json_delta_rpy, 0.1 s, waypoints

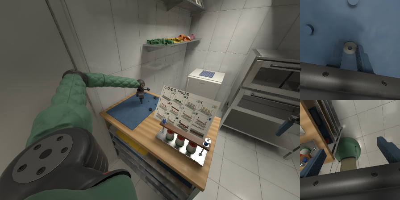R 670 -213 1200, 0 0 -100, 0 -100 0, 110. L 709 713 920, 0 0 -100, -61 -79 0, 27. Base. Head 42 34. Camera 129 63 1542, 61 55 -57, 67 -74 0

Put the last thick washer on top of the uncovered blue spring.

{"right": {"position": {"x": 0.2, "y": 0.0, "z": -0.1}, "rotation": {"roll": 0.1, "pitch": -0.1, "yaw": 0.0}}, "left": {"position": {"x": -18.8, "y": -44.8, "z": 42.1}, "rotation": {"roll": -0.3, "pitch": -0.1, "yaw": -0.1}, "grip": 0.19}, "base": {"forward": 0.2, "left": -0.1, "turn_left": 0.0}, "head": {"pan": -0.2, "tilt": 0.0}}
